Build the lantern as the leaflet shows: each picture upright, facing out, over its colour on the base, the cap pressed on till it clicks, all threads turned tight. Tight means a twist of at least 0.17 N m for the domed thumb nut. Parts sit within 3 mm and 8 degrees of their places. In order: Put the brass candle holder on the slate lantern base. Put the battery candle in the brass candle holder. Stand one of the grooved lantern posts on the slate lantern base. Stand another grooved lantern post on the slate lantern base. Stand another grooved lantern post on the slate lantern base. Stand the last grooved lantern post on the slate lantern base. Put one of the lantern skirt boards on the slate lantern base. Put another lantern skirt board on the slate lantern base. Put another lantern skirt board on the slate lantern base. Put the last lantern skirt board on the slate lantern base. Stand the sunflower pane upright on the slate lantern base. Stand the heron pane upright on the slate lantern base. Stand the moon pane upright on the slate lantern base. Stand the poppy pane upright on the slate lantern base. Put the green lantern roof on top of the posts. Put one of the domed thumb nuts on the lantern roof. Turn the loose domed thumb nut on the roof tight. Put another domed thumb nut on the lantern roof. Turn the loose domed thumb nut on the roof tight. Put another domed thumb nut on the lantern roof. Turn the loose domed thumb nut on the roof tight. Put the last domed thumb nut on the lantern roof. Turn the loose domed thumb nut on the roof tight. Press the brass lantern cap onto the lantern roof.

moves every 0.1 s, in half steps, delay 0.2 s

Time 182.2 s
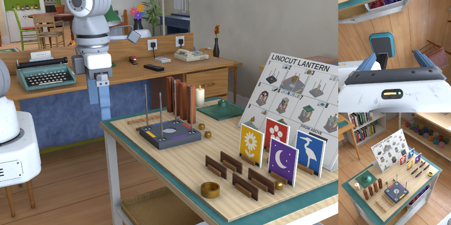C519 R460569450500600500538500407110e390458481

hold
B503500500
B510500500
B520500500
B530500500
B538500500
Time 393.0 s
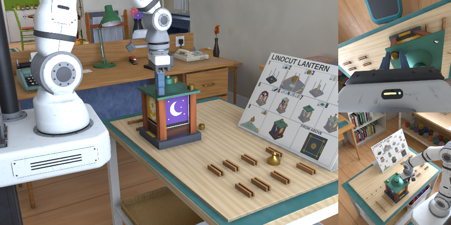C519 R489590549499600500478500598024e441459516

R499504498500622500500
R499504498500624500500
R499504498498624501500
R499504498498624501500
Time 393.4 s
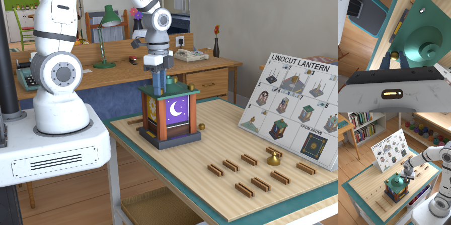C519 R489590549500600500556500583024e441459516

R499504498498624501500
R499504498498624501500
R499504498500624500500
R499504498500624500500
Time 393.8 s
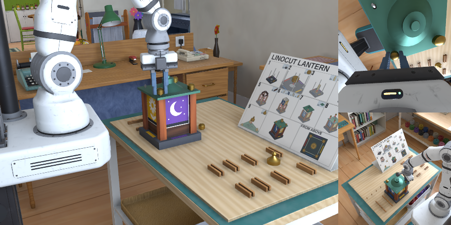C519 R490590549500600500600500499024e441459516

R499504498498624501500
R498504499498624501500
R498504499500624500500
R498504499500624500500
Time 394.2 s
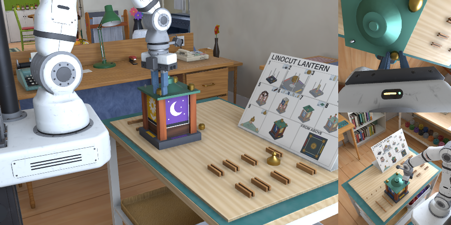C519 R490590549500600499572500430024e441459516

R498504499500624500500
R498504499500624500500
R498504499500624500500
R498504499500624500500
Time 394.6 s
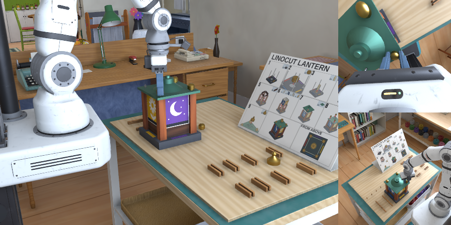C519 R490590549500600499493499400024e441459516

R498504499500624500500
R498504501500624500500
R498504501500624500500
R498504501500622500500
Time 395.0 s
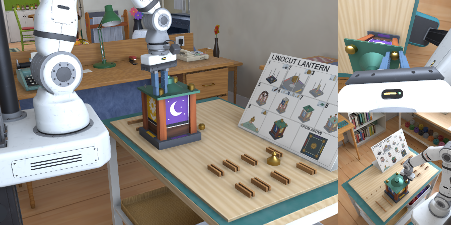C519 R490590549500600499419499442024e441459516

R498504501500622500500
R498504501500624500500
R498504501500616500500
R500504500500576500500
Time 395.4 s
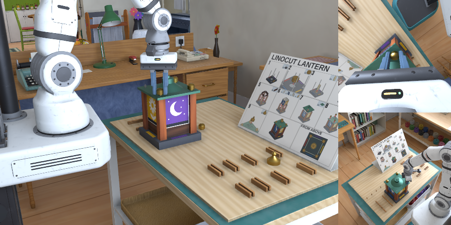C519 R490590549499600499403500524024e441459516

R500504500500532500500
hold
hold
R500502500500500500510
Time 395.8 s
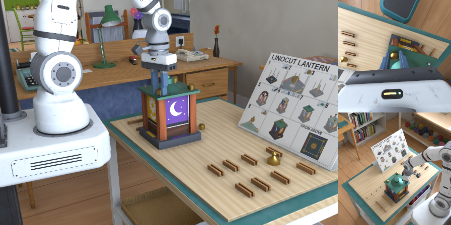C519 R490590549499600500423500564024e441459516

R500500500500492500507
R500500500500452500500
R500500500500406500500
R500500500500380500500
R500500500500376500500
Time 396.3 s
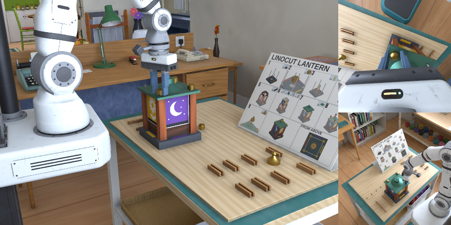C519 R490590549499600500415500553031e441459516

R500500500500376500500
R498500501500376500500
R498498501500376500500
R500498500501376502500
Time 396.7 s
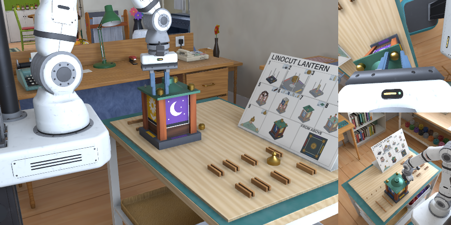C519 R490590549500600499405499470031e441459516

R500500500501376502500
R500502500500376500500
R500500500500376500500
R499498498500376500500
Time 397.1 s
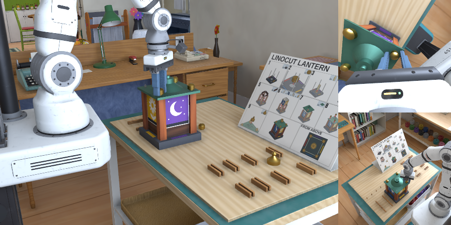C519 R489590549499600499463499407031e441459516

R500500500500376500500
R500500500500374500500
R500500500500374500500
R500500500500376500500
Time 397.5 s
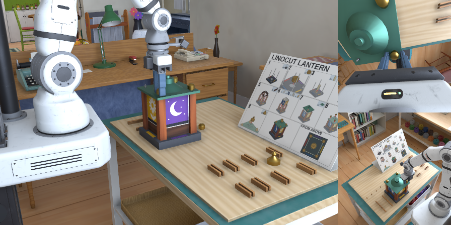C519 R489590549500600499548500412031e441459516

R500500500500376500500
R500500500500376500500
R500500500500376500500
R500500500500376500500
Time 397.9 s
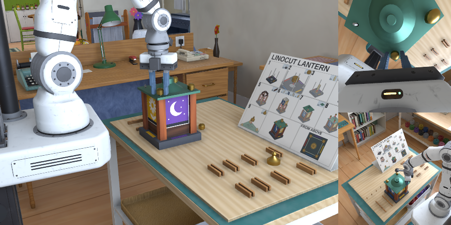C519 R489590549500600500600500494031e441459516

R500500500500376500500
R500500500500384500482
R499500498500424500500
hold
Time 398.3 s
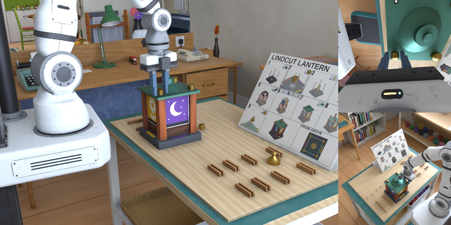C519 R489590549500600500576501565031e441459516

R500498500
hold
R499498498500500500500
R499498498500508500500
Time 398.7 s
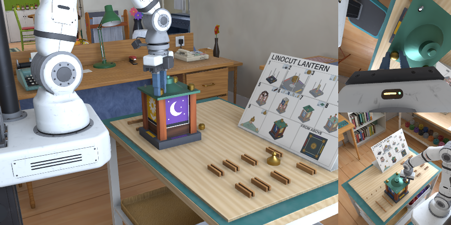C519 R490590549500600500550500586024e441459516

R499498498500550500500
R499498498500594500500
R499498498500620500500
R499498498500626500500
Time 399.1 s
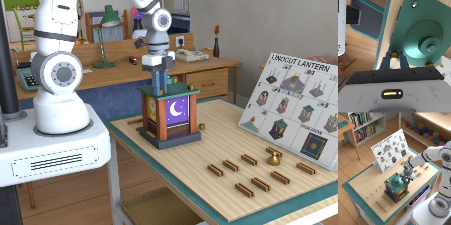C519 R490590549500600500568500573024e441459516

R499500498500626500500
R499500498500626500500
R499500498500626500500
R499500498500626500500
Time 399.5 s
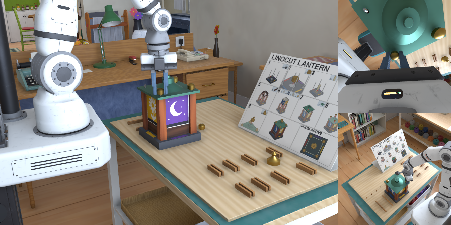C519 R490590549500600500600500495024e441459516

R498500499500626500500
R498500499500626500500
R498500499500626500500
R498500499500626500500
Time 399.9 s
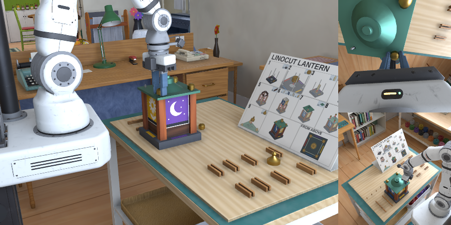C519 R490590549500600500559500419024e441459516

R498500499500626500500
R498500499500626500500
R498500499500626500500
R498500499500626500500
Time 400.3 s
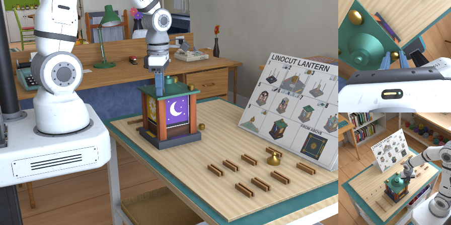C519 R490590549500600500475500403024e441459516

R498500499500626500500
R498500501500626500500
R498500501500626500500
R498500501500626500500
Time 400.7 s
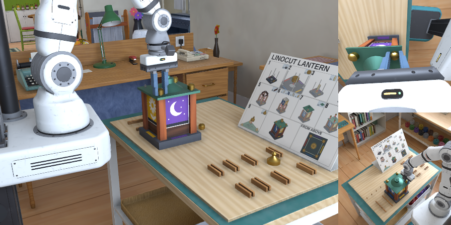C519 R490590549500600500405500469024e441459516

R498500501500626500500
R498500501500618500500
R500500500500576500500
R500500500500532500500
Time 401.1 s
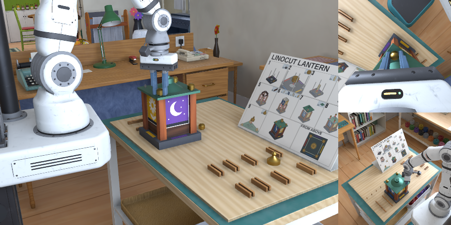C519 R490590549500600500410500544024e441459516

hold
hold
R500500500500500500510
R500500500500500500508
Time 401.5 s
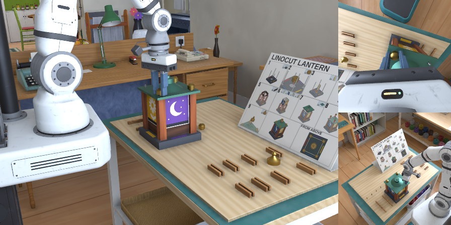C519 R490590549500600500423500564024e441459516

hold
hold
R500498500500490500500
R500498500500450500500
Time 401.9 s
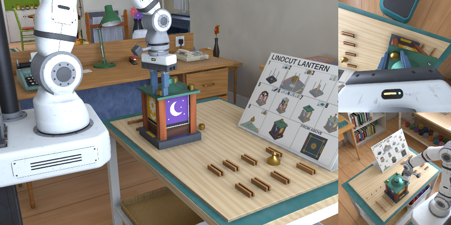C519 R490591549500600500423500564032e441459516

R500500500500406500500
R500500500500382500500
R499500498500376500500
R499500498500376500500
